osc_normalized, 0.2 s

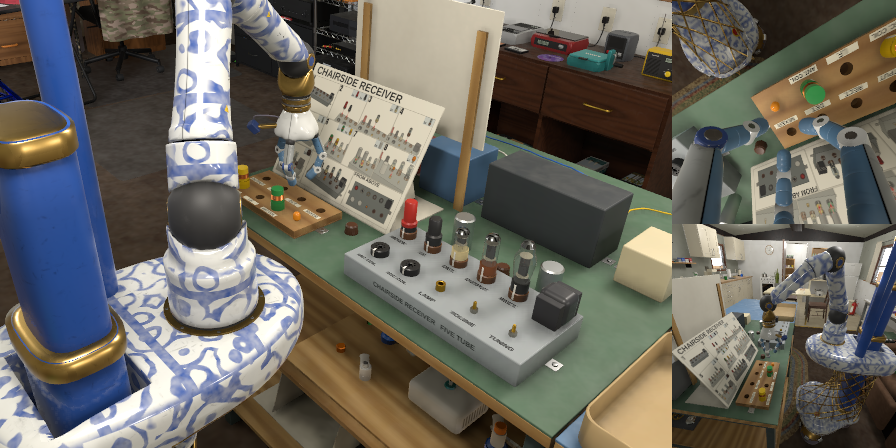R 421 258 924, -1 -1 -100, 85 52 -1, 40, tips 0 -29 146, 24 14 146, -24 14 146. Base. Camera -355 -711 1528, 59 63 -51, 74 -67 3

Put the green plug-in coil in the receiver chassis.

[-0.041, 0.245, -0.088, -0.012, 0.005, -0.039, 0.43, 0.000, 0.000, 0.000, 0.000, 0.000, 0.000, 0.000, 0.000, 0.000, 0.000, 0.000, 0.000]
